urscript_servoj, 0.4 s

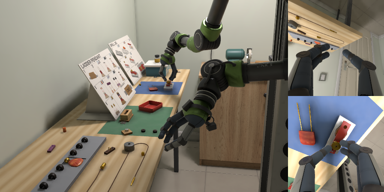R joints 59 25 65 39 -93 86, 411 -642 63, -1 -1 -100, -81 -58 1, 20, tips 0 -19 145, 12 18 147, -12 18 147. L joints -11 -54 135 -54 -76 -28, 260 317 143, 68 18 -71, -35 93 -10, 32, tips 0 25 145, 12 -24 147, -12 -24 146. Torso joints 769. Base. Camera 126 1087 542, 23 -92 -32, -97 -23 -5
servoj([1.0328, 0.4373, 1.1283, 0.6858, -1.6176, 1.4985]) # right
rq_move(214) # right
set_thumb([0.000, -0.019, 0.145]) # right
set_index([0.012, 0.018, 0.147]) # right
set_middle([-0.012, 0.018, 0.147]) # right
servoj([-0.1929, -0.9362, 2.3491, -0.9384, -1.3244, -0.4808]) # left
rq_move(191) # left
set_thumb([0.000, 0.025, 0.145]) # left
set_index([0.012, -0.024, 0.147]) # left
set_middle([-0.012, -0.024, 0.146]) # left
set_torso([0.769])
set_base([0.000, 0.000, 0.0000])

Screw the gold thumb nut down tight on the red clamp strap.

servoj([1.0163, 0.5569, 0.9205, 0.6051, -1.8346, 1.0788]) # right
servoj([-0.1915, -0.9366, 2.3491, -0.9385, -1.3233, -0.4812]) # left
rq_move(189) # left
